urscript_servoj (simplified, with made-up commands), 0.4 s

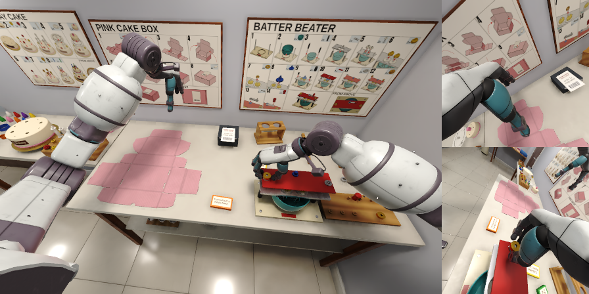R joints 46 54 -51 122 76 -65 -21, 499 -124 192, 1 -1 -100, 26 97 -1, 31, tips 21 32 153, 34 83 154, 9 83 154. L joints 53 39 -26 103 39 -92 28, 743 287 348, 0 0 -100, -100 0 0, 119, tips 21 13 152, 30 -130 154, 6 -130 154. Torso joints 568. Base. Camera 106 10 748, 68 8 -73, 12 -99 0
right: servoj([0.8077, 0.9444, -0.8978, 2.1261, 1.3199, -1.1268, -0.3675])
right: rq_move(189)
right: set_thumb([0.021, 0.032, 0.153])
right: set_index([0.034, 0.083, 0.154])
right: set_middle([0.009, 0.083, 0.154])
left: servoj([0.9233, 0.6752, -0.4602, 1.7923, 0.6732, -1.6127, 0.4954])
left: rq_move(0)
left: set_thumb([0.021, 0.013, 0.152])
left: set_index([0.030, -0.130, 0.154])
left: set_middle([0.006, -0.130, 0.154])
set_torso([0.568])
set_base([0.000, 0.000, 0.0000])

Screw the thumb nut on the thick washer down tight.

right: servoj([0.9537, 0.8066, -0.9767, 1.9017, 1.6987, -1.4816, -1.1567])
right: rq_move(203)
right: set_thumb([0.021, 0.037, 0.153])
right: set_index([0.034, 0.079, 0.154])
right: set_middle([0.009, 0.079, 0.154])
left: servoj([0.9225, 0.6758, -0.4588, 1.7922, 0.6748, -1.6116, 0.4950])
set_base([0.000, 0.000, 0.0001])
